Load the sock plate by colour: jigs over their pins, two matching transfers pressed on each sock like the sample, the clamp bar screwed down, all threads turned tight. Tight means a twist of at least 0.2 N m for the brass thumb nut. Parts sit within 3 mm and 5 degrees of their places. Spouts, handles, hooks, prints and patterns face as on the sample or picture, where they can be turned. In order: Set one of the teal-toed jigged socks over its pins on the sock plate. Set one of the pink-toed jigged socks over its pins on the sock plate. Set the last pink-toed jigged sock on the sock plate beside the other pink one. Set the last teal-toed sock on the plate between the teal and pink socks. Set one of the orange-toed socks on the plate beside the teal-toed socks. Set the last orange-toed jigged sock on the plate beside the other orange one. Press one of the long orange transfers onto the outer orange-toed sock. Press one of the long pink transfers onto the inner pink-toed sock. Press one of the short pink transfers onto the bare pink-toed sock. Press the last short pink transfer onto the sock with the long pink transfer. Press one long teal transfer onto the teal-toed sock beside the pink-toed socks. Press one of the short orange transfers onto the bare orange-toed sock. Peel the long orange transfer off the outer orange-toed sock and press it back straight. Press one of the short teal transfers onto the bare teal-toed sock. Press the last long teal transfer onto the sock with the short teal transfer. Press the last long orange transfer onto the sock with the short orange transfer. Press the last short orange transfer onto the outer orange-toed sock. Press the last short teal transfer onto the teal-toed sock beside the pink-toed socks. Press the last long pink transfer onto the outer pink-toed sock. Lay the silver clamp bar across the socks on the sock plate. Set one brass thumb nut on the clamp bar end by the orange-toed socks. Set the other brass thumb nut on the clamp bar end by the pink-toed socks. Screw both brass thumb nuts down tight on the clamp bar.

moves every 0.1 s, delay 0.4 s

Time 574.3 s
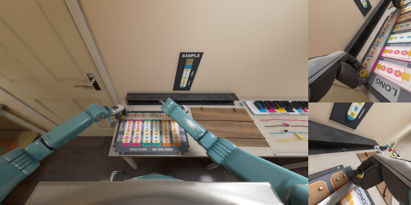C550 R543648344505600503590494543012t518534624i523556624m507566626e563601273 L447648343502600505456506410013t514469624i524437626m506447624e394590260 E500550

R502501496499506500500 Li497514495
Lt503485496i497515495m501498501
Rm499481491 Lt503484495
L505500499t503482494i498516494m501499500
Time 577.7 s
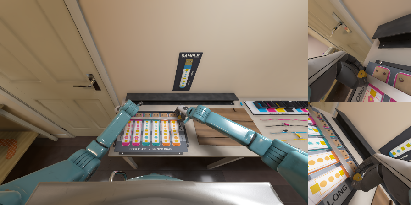C550 R543649342499600505462495592023t516527625i523565626m507566625e603589267 L448648343496600503586505450021t515470624i524435625m506435625e436606264 E500550

R500500501500518500500t500521494i499494497m499496497 L499500501500520500500t500482494m500506498
R500499501500520500500m500495498 L499500501500520500500t498482494
R500499502501520500500t502520494i499492497m500493497 L499499501500521500500
R500499503501520500500t504521494i498491497m500491497 L499500501500520500500
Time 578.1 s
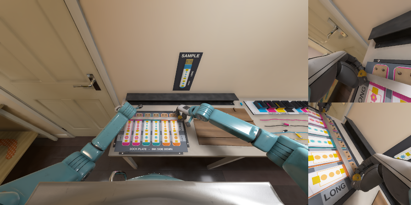C550 R543648343497600504456495590020t516526625i524560626m506562625e606585269 L448648343496600503575505434018t517469624i524435625m506436624e431607262 E500550

R501499502500520500500t505522493m499490496e487510500 L499500500500517500500t495483494
R501499501500519499500t506522493 L499500500500513500500
R502499501500516499500
R502499501500513500500 L498499500500503500500t493483494
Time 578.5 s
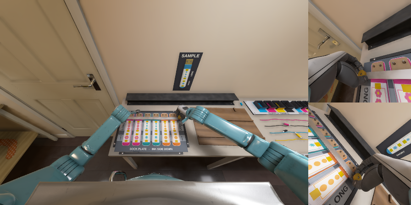C550 R543648343499600505482495598017t513529624i524560625m507563625e601591266 L448648343497600504554505416017t520468624i524437624m506436624e423606259 E500550

R503499501500508500500t509522493m499488495
Lt492483494
R502499501
Lt491483494
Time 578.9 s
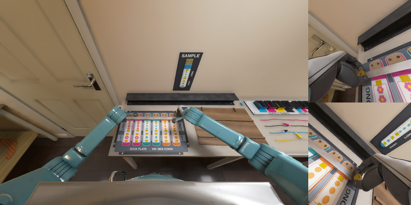C550 R543648343500600505506495600017t512530624i523558625m506565626e596595266 L448648343498600505542505409016t521468623i524436624m506436624e418605257 E500550

Rt511521493
Rt506512497i499496499m500493498 Lt494491497i499504499m500503499
R502498501t500501500i500499500m500499500 Lt500499500i500501500m500501500
Rt499499500i500501500m500501500 L498498500t500501500i500499500m500499500
R501498501t499499500i500501500m500502500 Lt500501500i500498500m500498500
R501498501t500499499i499502499m500502499 Lt499502500i500498500m500497500
Rt500498500i499502500m500503500 Lt499502500i500497500m500497500
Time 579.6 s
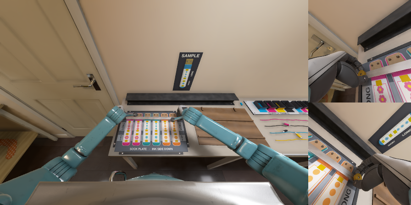C550 R543648343500600505510495599017t512530624i524559625m505565626e594596266 L448648343499600505542505409017t520468624i523436625m506436624e417605257 E500550

Rt502496500i500508500m500504500 Li500498500
Rt503496500i500509500m501502500 Lt498501500i500499500
Rt503498500i500507500 Lt498501499
Ri500502500 Lt498500499i500502500m500501500
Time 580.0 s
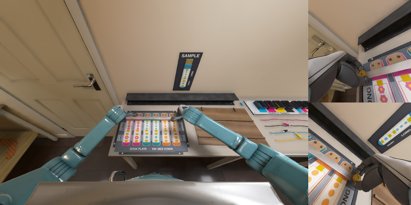C550 R543648343500600505510495599023t511527624i524562625m505567625e594596266 L448648343498600505541505409022t522471624i524434625m506434624e417605257 E500550

L500501500500497500500t499499499
L500502500500492500500t500499500
L500501501500479500500t501498500
L501500501500466500500t495504501i500500501m500501501
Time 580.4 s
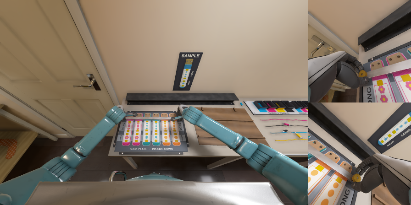C550 R543647343500600505511495599032t514523624i524571625m506570625e594596266 L448648343498600505541505409026t520473624i524432625m506432624e417605257 E500550

Rt501500500 L501500501500462501500i500503501m500503501e541501517
L501500500500465501500m500504501
L501500500500478501500i500506500m500505500
L501500499i500502500m500505500
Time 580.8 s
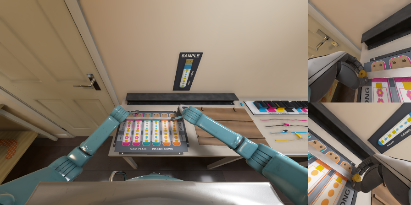C550 R543647343500600505510495599031t514523624i524570625m506570625e595596266 L448648343498600504559505420024t520473624i524434625m506433624e422606258 E500550

L500500499500505500500t501492499i499505498m500503498
L500500499500514500500t501484497i499508497m500506497
L501500499500519500500t502478494i498512496m500509495
L501500499500520500500
